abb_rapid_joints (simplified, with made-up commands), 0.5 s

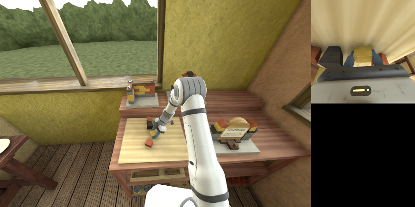R joints -16 45 107 44 45 -141, 502 243 35, -25 44 -86, -87 -50 -1, 48. Torso joints 531. Base. Head 8 39. Camera 8 161 753, 77 10 -63, 13 -99 0
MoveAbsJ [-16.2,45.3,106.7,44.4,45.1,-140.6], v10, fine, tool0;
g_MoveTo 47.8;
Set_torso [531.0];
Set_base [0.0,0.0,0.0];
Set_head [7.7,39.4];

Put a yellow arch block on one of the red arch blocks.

MoveAbsJ [-13.9,36.2,108.4,35.3,49.4,-131.0], v150, fine, tool0;
g_MoveTo 40.0;
Set_base [0.2,0.0,0.0];
